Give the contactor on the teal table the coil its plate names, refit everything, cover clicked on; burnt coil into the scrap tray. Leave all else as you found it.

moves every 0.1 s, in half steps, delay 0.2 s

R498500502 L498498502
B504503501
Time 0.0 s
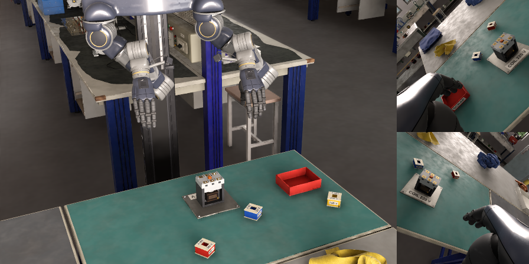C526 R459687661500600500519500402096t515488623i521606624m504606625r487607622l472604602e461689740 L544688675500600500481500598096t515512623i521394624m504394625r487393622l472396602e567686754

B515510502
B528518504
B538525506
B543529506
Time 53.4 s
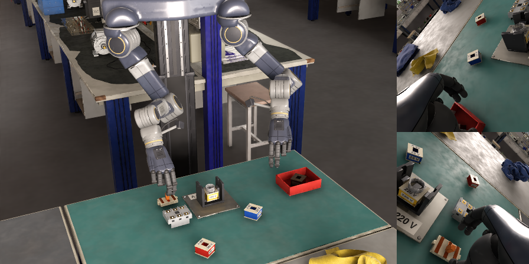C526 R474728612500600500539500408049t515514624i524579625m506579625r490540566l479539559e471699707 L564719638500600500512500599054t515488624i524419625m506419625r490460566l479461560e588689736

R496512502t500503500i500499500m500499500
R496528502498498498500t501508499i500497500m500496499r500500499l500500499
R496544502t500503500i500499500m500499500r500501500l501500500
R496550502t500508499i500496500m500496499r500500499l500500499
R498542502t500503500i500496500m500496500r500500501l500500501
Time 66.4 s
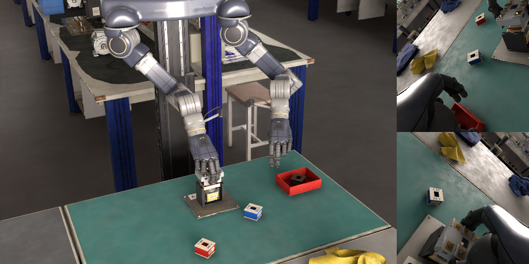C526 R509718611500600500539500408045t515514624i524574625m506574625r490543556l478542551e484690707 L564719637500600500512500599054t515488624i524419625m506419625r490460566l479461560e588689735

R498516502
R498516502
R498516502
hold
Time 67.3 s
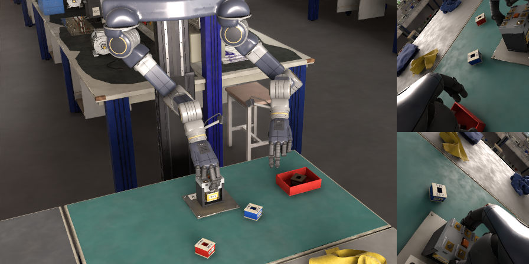C526 R509724611500600500539500408045t515514624i524574625m506574625r490543556l478542551e482692708 L564719637500600500512500599054t515488624i524419625m506419625r490460566l479461560e588689735

R496528504
R496536504
R496536506
R496534504
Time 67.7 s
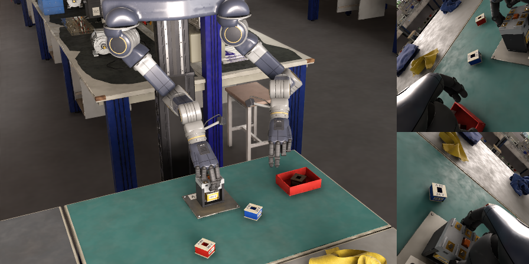C526 R509725611501600499539499408045t514513624i524574625m506574625r490543556l478542551e481692708 L564719638500600500512500599054t515488624i524419625m506419625r490460566l479461560e588689735

R496524504
R496512504
R496502504
R496492502e506494502
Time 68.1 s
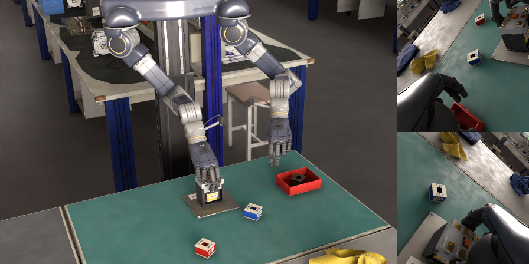C526 R509725611500600499539499408045t514513624i524574625m506574625r490543556l478542551e481692707 L564719638500600500512500599054t515488624i524419625m506419625r490460566l479461560e588689735

R496492504
R498492504
hold
hold
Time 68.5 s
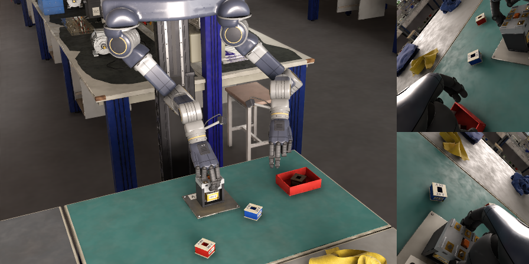C526 R509724611500600500539500408046t515513624i524574625m506574625r490543556l478542551e482692708 L564720637500600500512500599054t515488624i524419625m506419625r490460566l479461560e588689735

R498494502t502525495i499487497m500488496
Rt500509499i500496499m500496499
Rt500499500i500501500m500501500
Rt500498500i500502500m500502500
Rt500497500i500503500m500503500
Rt500496500i500504500m500504500
Rt500494500i500508500m500508500r500500503l500499504
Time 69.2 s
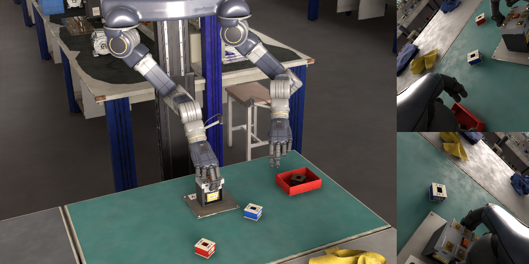C526 R509724611500600500539500408051t515511624i524577625m506577626r490543556l478542551e482692708 L564719637500600500512500599054t515488624i524419625m506419625r490460566l479461560e588689736

Rt500497500r500499504l500499503
Rt501500500r500498507l501498506
Rt500502500r500499504l500500503
R498496502t500498500i500505500m500505500r500501504l500500503
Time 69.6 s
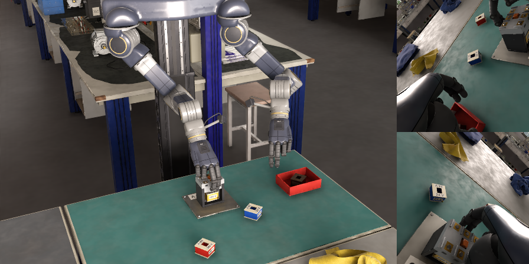C526 R509724611500600500539500408063t515506624i524584625m506584625r490542559l478541554e482692708 L564719637500600500512500599054t515488624i524419625m506419625r490460566l479461560e588689735

R498484502r500500502l500500502
R498466502r500500502
R496446502
R488434501r500499501l500500501
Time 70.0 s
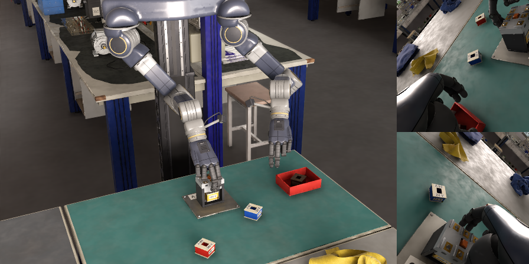C526 R509721611500600500539500408068t515505624i524589625m506589625r490541564l478540558e483691707 L564719637500600500512500599054t515488624i524419625m506419625r490460566l479461560e588689735

R464436496r500499501
R438448492e511484477
R420462489r500500501l501499501e506488472
R417472489
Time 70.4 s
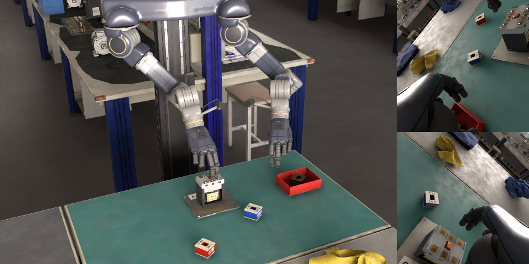C526 R504708610500600500539500408069t515505624i524589625m506589625r490540565l478540559e486687704 L564719637500600500512500599054t515488624i524419625m506419625r490460566l479461560e588689735

R432482490
R454488495
R478494499
hold
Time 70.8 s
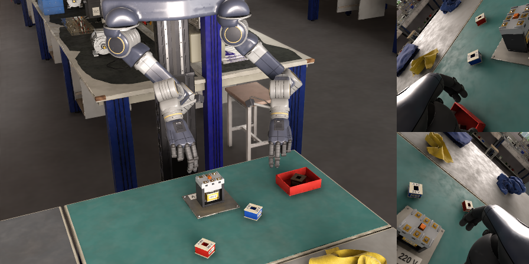C526 R489703608500600500539500408070t515504624i524589625m506589625r490540566l479539560e485687698 L564719637500600500512500599054t515488624i524419625m506419625r490460566l479461560e588689736

R498498502
hold
hold
hold
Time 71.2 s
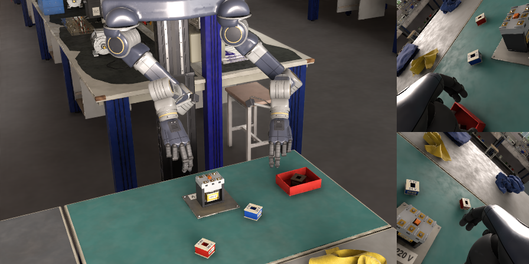C526 R487702608500600500539500408070t515504624i524589625m506589625r490540566l479539560e485687698 L564719637500600500512500599054t515488624i524419625m506419625r490460566l479461560e588689736

hold
hold
hold
hold
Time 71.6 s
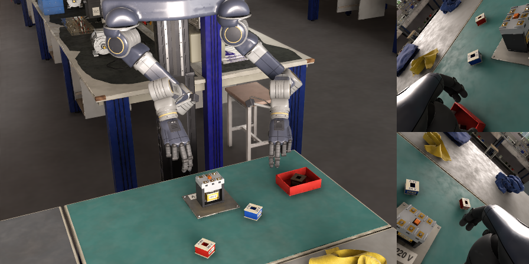C526 R487702608500600500539500408070t515504624i524589625m506589625r490540566l479539560e485687698 L564719637500600500512500599054t515488624i524419625m506419625r490460566l479461560e588689736

hold
hold
hold
hold
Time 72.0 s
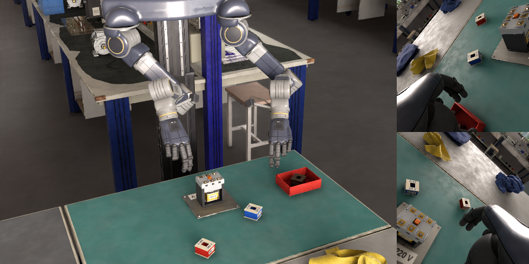C526 R487702608500600500539500408070t515504624i524589625m506589625r490540566l479539560e485687698 L564719637500600500512500599054t515488624i524419625m506419625r490460566l479461560e588689736

done
